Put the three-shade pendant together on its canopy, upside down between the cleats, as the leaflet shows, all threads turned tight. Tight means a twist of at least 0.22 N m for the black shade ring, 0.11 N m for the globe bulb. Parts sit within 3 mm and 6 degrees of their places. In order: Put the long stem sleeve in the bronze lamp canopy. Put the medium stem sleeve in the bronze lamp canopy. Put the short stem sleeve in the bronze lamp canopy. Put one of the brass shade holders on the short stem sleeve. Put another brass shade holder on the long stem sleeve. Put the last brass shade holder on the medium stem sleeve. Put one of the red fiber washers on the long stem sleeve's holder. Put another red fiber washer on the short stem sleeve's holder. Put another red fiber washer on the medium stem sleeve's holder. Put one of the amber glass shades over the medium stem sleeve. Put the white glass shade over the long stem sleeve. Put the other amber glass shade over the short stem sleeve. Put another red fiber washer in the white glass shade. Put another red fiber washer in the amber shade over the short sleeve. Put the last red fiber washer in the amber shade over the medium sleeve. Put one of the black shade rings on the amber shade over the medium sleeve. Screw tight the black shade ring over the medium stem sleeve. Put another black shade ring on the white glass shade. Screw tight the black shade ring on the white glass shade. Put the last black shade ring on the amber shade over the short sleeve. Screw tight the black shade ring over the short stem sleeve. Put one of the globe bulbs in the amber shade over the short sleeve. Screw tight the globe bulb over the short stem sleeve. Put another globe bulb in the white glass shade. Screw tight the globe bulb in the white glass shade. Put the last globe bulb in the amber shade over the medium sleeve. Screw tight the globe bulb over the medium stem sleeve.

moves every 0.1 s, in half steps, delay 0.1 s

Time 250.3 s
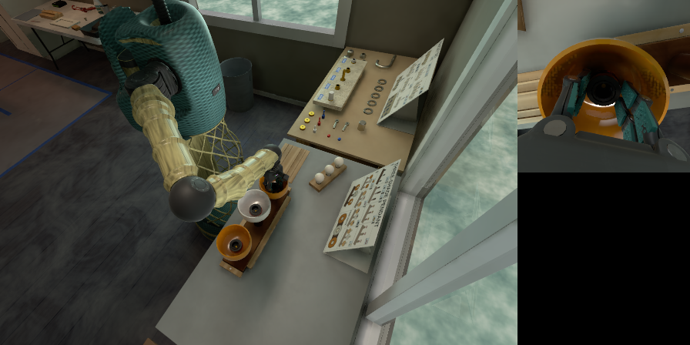C552 R492758424499600500412499453051e443637335

R500500502502602498500
R500500502500564500500e480530494
R500500502500524500500
hold
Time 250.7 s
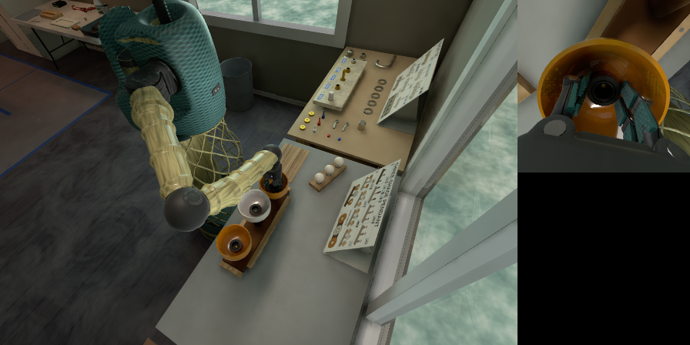C552 R492758424499600500402499519051e438644333

hold
R500500502500498498511
hold
R500500502500500500500
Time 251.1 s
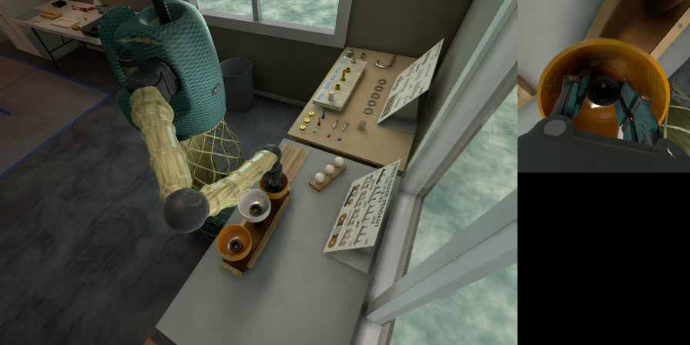C552 R492758424500600500402500521054e437645333

R500498500
R500498500500492500500
R500500500500454500500
R500500502500414498500e520468506
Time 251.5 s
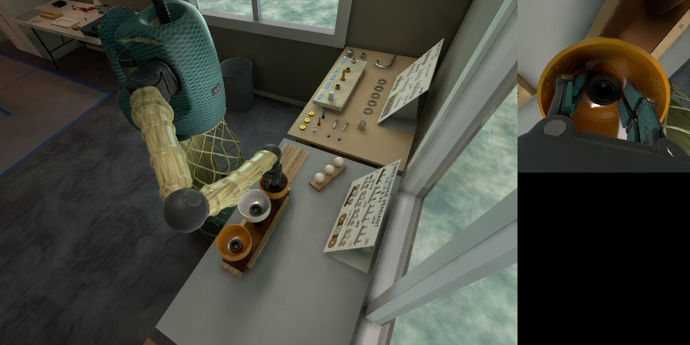C552 R492758424500600500402500519063e437644333

R500498502500396498500
R500498500498394500500e529462513
R500498500498392500500
R500500500498392502500e533458515
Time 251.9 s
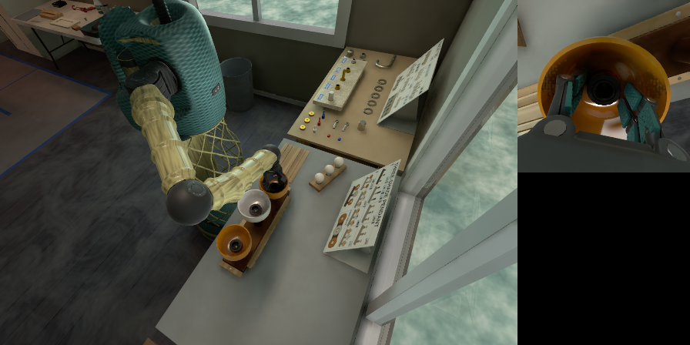C552 R492758424501600500413501451063e442637334

R502498500498390500500
R502500502498388500500
R500500502498386500500e538450524
R500498502498386502500
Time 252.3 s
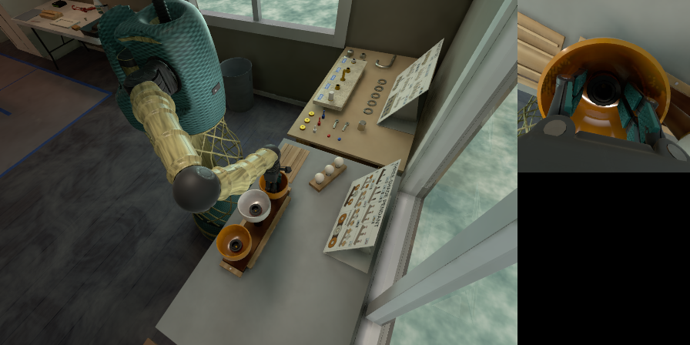C552 R492758424501600500477500403063e450626339

R498498500498388502500e541450532
R500498500498388500500
R500500502500386500500e546446543
R502498502498386502500
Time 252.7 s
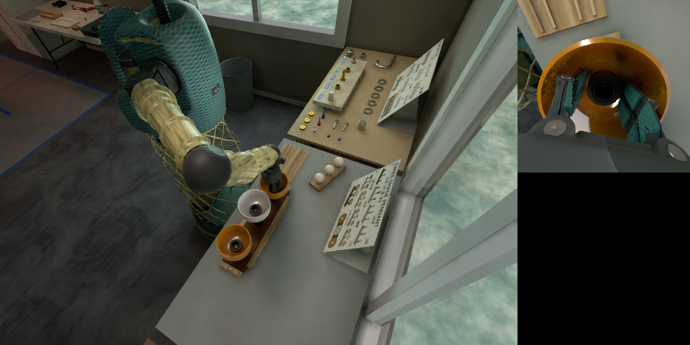C552 R492758424501600500557500418063e459615345

R500498500498388502500e551440553
R500500500498386500500
R500500502498384500500e557440570
R500498502498380500500
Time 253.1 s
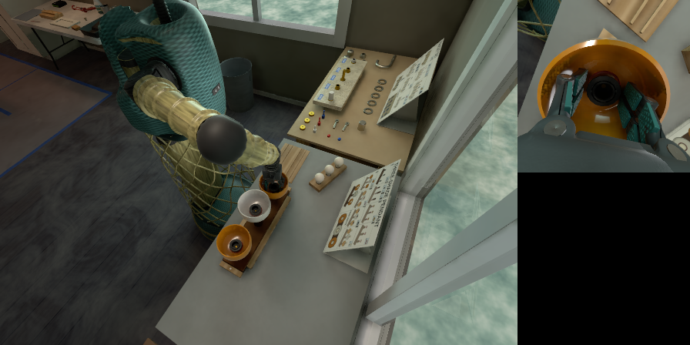C552 R492758424501600500599499489063e470603357

R500498502498382502500
R500500502498380502500
R502500502498382500500
R500498500498382500500
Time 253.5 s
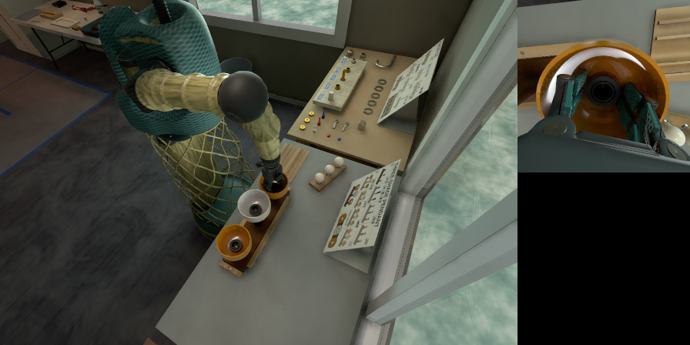C552 R492758424501600500571499570063e484589378

R498498500498386502500
R500500500498406502500
R500500502500432500500
R500500500500464500500
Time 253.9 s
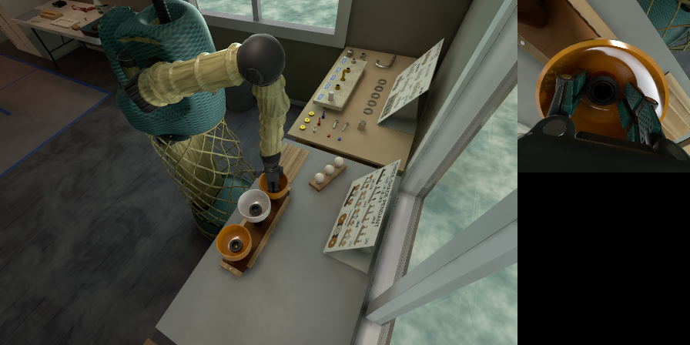C552 R492758424500600500498500600063e494582399

R498500498500488500483
hold
hold
R500500504500502500500
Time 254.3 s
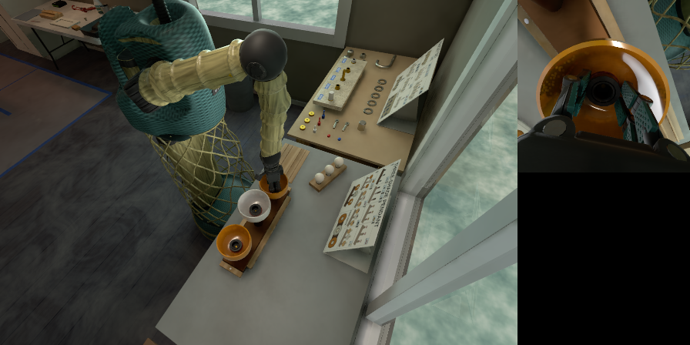C552 R492758424501600500481500598051e495582402

hold
hold
R500500504500500500490
hold
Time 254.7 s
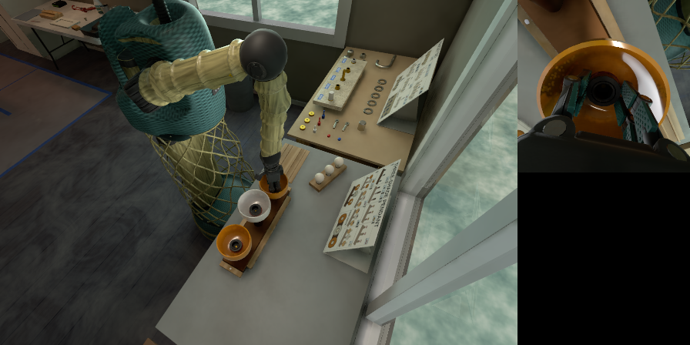C552 R492758424501600500481500598051e495582402

R502500504500508500500
R502500502500548500500
R502500502502592500500
R502500502502614500500
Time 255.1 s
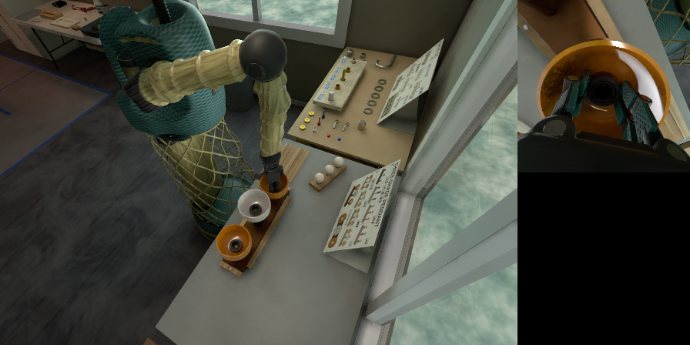C552 R492758424500600500495500600050e494582400

R500500502502616498500
R502500502502616498500
R500500502502618498500
R500498502504618498500
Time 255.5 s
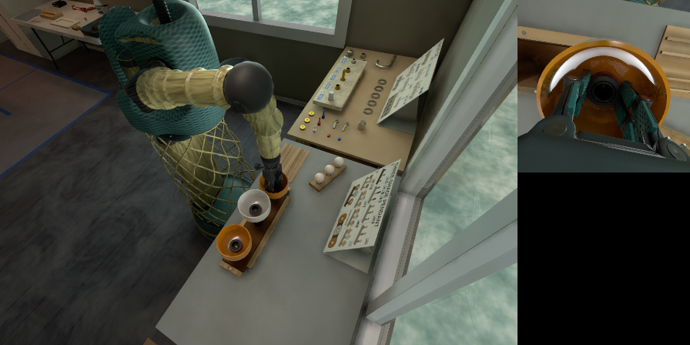C552 R492758424500600499571501571050e484590377

R500498500504618498500
R500498500502616498500
R500498500502616498500e435564423
R500498502502616498500
